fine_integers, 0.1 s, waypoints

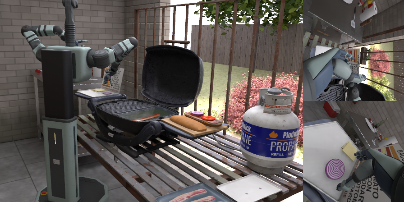R 519 -43 342, 1 1 -100, 54 84 2, 81, tips 13 -15 101, 18 93 102, 3 94 103, -11 94 100. L 466 117 659, 68 -73 1, -48 -43 77, 39, tips 12 -4 104, 13 -74 105, 6 -37 62, -8 -34 55. Base. Camera -1609 -1065 772, 93 28 -24, 29 -96 2
51910,-4256,34150,8751,30094,223,8060,1294,-1520,10090,1795,9344,10215,298,9405,10311,-1053,9446,10000,46555,11664,65862,16739,435,11219,3920,1238,-374,10445,1272,-7442,10506,551,-3667,6235,-799,-3376,5494,0,0,0

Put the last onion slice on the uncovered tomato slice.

51194,-3567,29740,8703,30099,235,8060,1296,-531,10351,1748,8519,10448,298,8970,10396,-1057,9202,10118,46561,11585,65863,16747,432,11218,3924,1217,-294,10395,1263,-7492,10468,553,-3675,6175,-797,-3376,5504,9,56,6
